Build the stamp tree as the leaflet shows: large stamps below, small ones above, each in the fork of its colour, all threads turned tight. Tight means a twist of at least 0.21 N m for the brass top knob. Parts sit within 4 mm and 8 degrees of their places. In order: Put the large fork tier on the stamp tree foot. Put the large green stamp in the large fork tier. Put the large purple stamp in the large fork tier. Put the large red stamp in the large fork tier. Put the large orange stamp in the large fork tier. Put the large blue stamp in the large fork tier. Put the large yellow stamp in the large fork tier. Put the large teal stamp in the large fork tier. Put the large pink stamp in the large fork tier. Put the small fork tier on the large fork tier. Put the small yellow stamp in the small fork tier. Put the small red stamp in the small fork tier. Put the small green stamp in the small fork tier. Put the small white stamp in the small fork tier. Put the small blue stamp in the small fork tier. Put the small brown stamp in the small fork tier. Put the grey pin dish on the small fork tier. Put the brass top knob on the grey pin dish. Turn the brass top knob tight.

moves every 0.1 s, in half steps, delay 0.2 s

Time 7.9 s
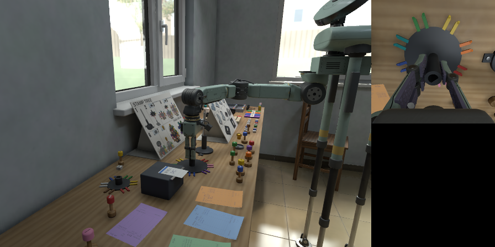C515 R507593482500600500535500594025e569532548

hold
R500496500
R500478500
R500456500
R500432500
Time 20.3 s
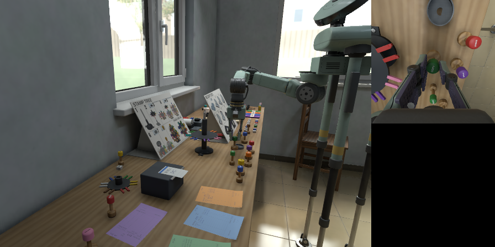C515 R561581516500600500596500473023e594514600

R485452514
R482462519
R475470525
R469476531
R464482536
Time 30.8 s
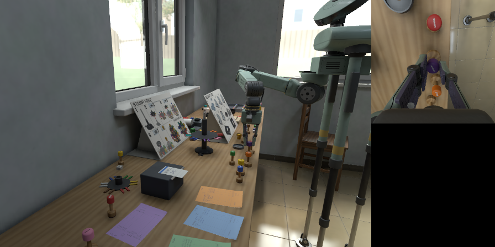C515 R575583503500600500592500460023e589513593

R491444498
R483454498
R477460498
R468466496
R462472495
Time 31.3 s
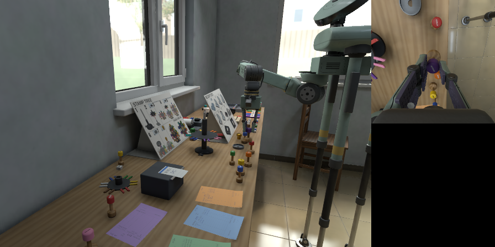C515 R572568503500600500592500460023e590507592

R455480495
R447486495
R432490492
R415492490
R404494487
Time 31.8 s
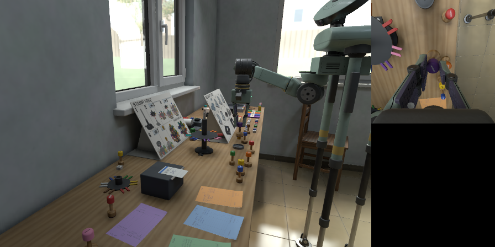C515 R558563501501600500592499460023e587506587

R402494487
R404492489
R409492490
R428494491
R451498494
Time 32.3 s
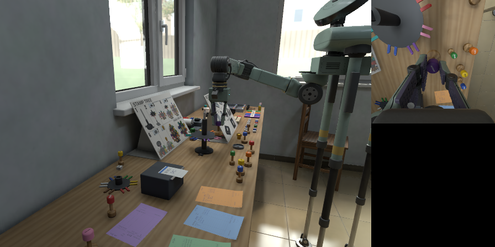C515 R533561498501600500592499460023e580508574

R475498498
hold
hold
hold
R500522500
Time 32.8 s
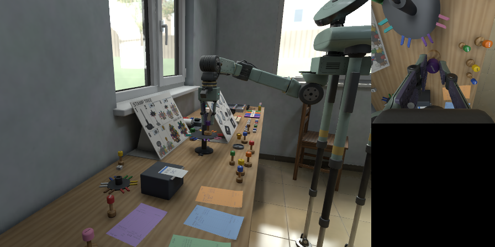C515 R526560497500600500592500460023e578509570

R500546500
R500562502
R499562504
R501550512
R499532521
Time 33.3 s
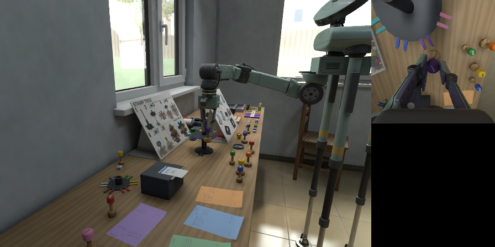C515 R526572498500600500592500460023e577514572

R499520529
R500514531
R499512529
R498514525
R499516519
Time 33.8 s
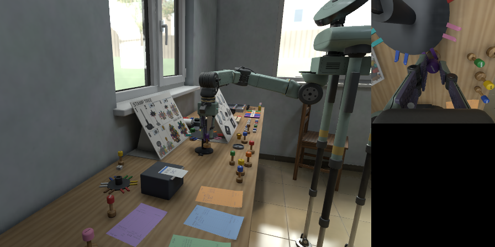C515 R526578505500600500592500460023e579517578

R499516513
hold
R500504502
hold
hold
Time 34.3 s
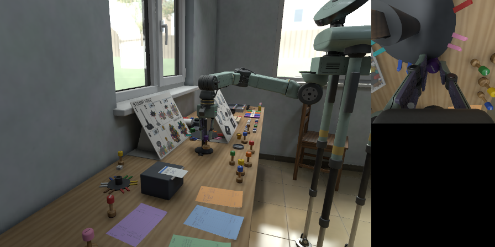C515 R525581508500600500592500460023e580518580

R500502500500500500511
hold
R500500500
hold
hold
hold
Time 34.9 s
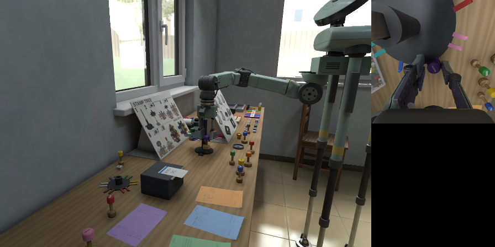C515 R525581508500600500592500460034e580518580

R500488500
R500468500
R504456501
R511456503
R526468506500500500503
